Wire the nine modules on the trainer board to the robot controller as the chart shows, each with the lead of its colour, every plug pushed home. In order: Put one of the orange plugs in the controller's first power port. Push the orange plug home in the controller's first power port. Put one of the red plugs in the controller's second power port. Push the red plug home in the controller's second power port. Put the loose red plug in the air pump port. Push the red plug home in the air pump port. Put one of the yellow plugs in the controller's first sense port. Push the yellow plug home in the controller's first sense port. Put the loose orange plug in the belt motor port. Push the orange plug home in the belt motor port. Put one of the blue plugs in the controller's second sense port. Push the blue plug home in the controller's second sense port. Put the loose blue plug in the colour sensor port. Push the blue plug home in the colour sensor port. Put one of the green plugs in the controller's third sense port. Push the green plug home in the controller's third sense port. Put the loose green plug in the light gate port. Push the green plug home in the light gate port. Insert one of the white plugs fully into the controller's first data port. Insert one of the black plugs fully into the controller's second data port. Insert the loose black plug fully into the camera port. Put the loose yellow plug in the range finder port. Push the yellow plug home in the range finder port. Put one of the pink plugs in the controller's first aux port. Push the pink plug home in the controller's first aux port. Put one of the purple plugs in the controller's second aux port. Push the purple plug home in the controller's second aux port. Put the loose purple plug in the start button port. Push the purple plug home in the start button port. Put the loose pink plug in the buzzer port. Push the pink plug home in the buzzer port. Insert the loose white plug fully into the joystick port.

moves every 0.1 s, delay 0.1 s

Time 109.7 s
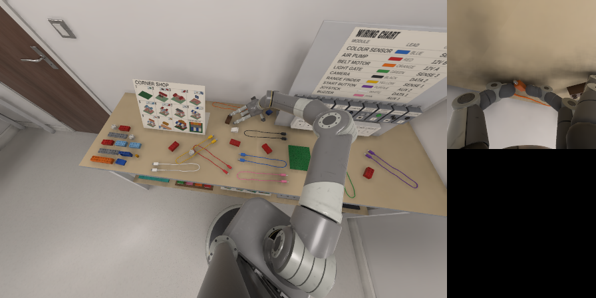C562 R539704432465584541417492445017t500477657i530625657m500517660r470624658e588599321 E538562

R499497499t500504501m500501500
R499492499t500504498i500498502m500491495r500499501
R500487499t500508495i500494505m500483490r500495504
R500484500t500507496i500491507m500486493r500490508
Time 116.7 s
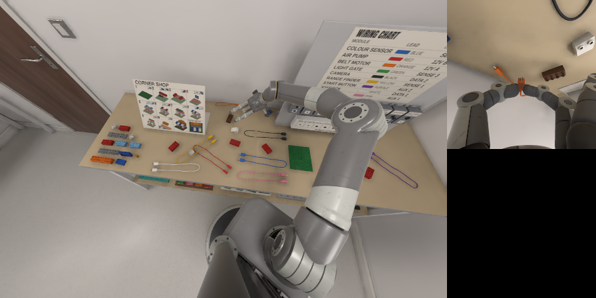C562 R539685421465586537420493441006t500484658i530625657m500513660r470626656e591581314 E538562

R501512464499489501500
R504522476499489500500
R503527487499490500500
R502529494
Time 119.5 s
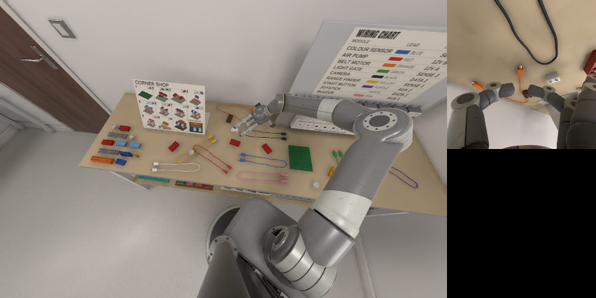C562 R542691404459586530432492427024t500475658i530623658m500522660r470625657e603582306 E538562

R503479497
R501489498
hold
hold
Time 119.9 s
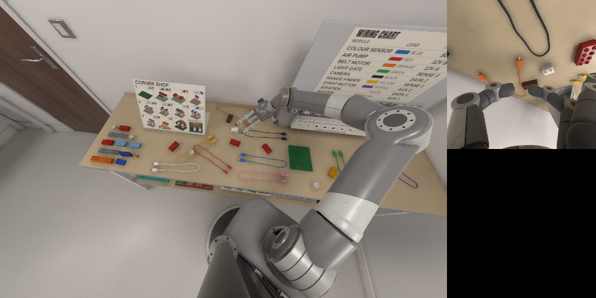C562 R543683403459586529432492427024t500475658i530623658m500522660r470625657e605576302 E538562

hold
Re503504500
Re509510498
Re513515497
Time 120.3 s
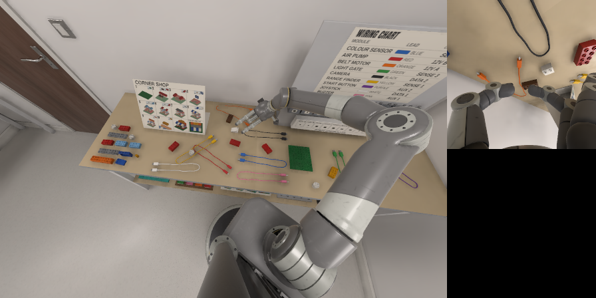C562 R543683403458586529432492427024t500475658i530623658m500522660r470625657e605577302 E538562

Re515519497
Re515521497
Re514522497
Re513522497
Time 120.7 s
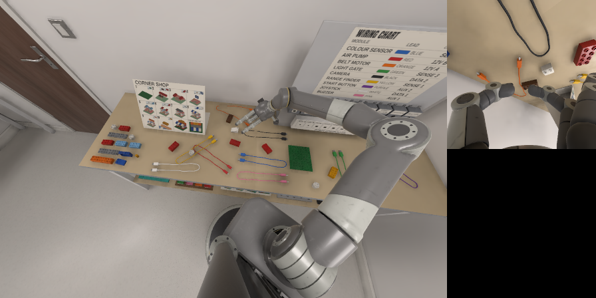C562 R543683403458586529432492427024t500475658i530623658m500522660r470625657e611584301 E538562

Re512523497
Re511525498
R500500500e511526497
Re510527497
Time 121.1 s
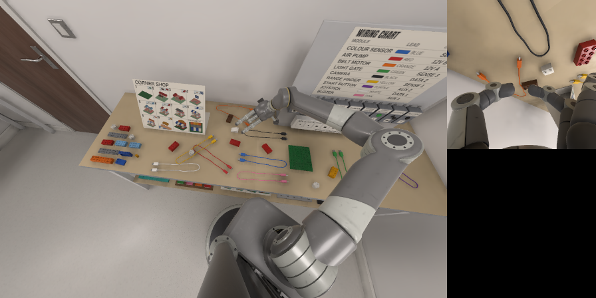C562 R543683403458586529432492427024t500475658i530623658m500522660r470625657e617595299 E538562

Re508528498
R500500500e504520500
Re502508499
hold
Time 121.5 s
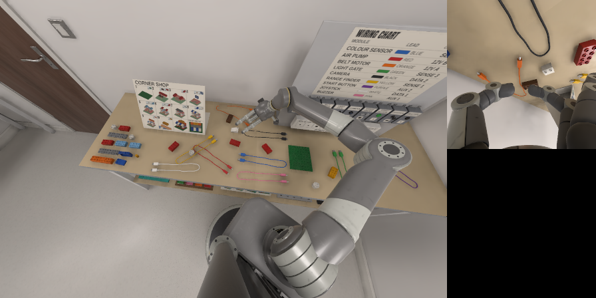C562 R543683403458586529432492427024t500475658i530623658m500522660r470625657e620605298 E538562

hold
R499495494
R498488486
R497478475
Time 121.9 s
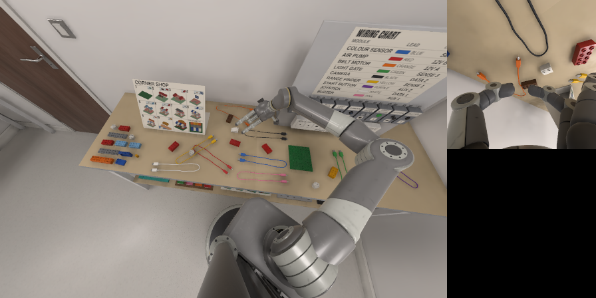C562 R543681401458586529432492427024t500475658i530623658m500522660r470625657e621605297 E538562

R495470465
R494462456e515473471
R493458451e516474466
R494460454
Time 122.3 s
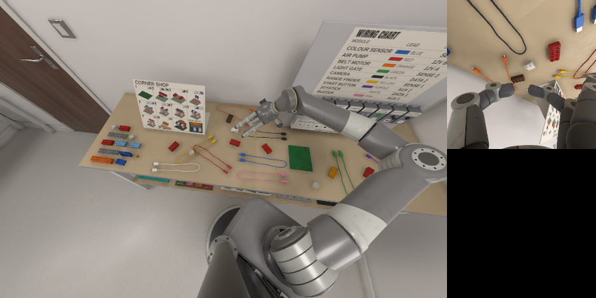C562 R541667385459586530431492428024t500475658i530623658m500522660r470625657e627595287 E538562

R494466461
R495476472
R497485482
R499493492
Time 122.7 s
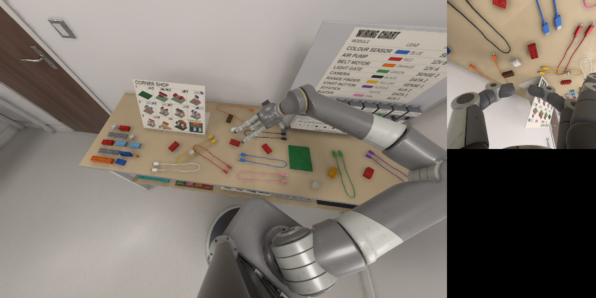C562 R538654369459586530431492428024t500475658i530623658m500522660r470625657e631585275 E538562

hold
hold
B500500499
B500500492
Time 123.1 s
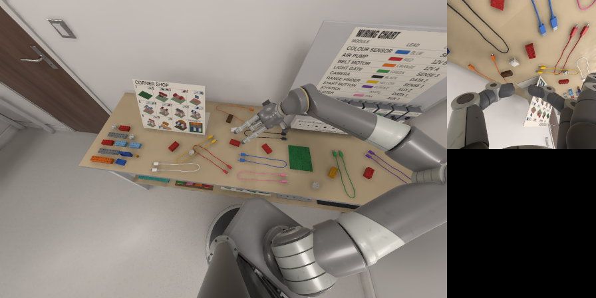C562 R538653368459586529432492427024t500475658i530623658m500522660r470625657e631584273 E538562

B500500479
R501499500 B500500465
R502499499 B500500452
B500500441
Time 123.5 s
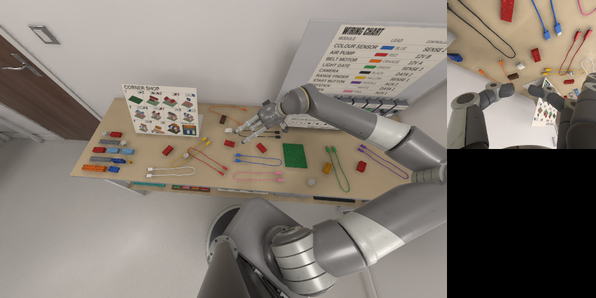C562 R538653368459586529432492427024t500475658i530623658m500522660r470625657e630584275 E538562

R501500500 B500500434
B500500430
B500500429
B500500430
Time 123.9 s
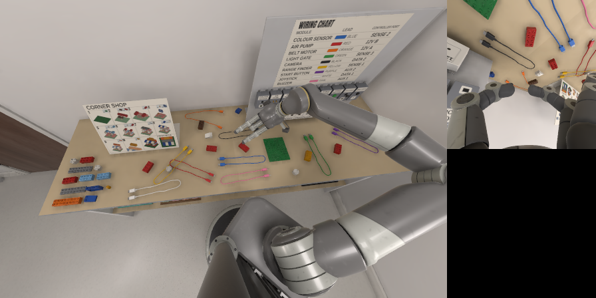C562 R539653368458586529432492427024t500475658i530623658m500522660r470625657e630584276 E538562

B500500435
B500500444
B500500455
B500500467
